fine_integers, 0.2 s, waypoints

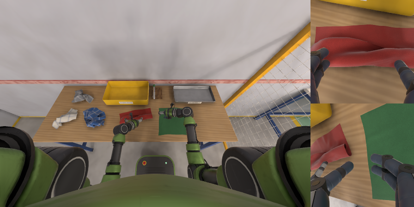R 475 -64 91, 25 41 -88, -9 -89 -44, 30, tips 0 -24 146, 12 23 146, -12 23 146. L 456 184 51, 62 15 -77, 16 -98 -7, 117, tips 0 68 145, 12 -67 147, -12 -67 147. Base. Head 0 58. Camera 100 0 882, 53 0 -85, 0 -100 0
47452,-6374,9141,-26687,1949,-3191,3043,0,-2444,14564,1152,2308,14638,-1151,2311,14642,45616,18449,5058,-28449,-1978,-10078,11738,0,6776,14502,1151,-6668,14668,-1152,-6675,14690,0,0,0,-8,10136

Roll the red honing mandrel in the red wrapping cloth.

47499,-6365,9126,-26690,1952,-3189,3061,0,-2436,14568,1152,2343,14627,-1152,2351,14635,44912,18475,4350,-28174,-2845,-10060,11730,0,6829,14573,1152,-6660,14675,-1152,-6650,14718,3,1,0,-15,10134
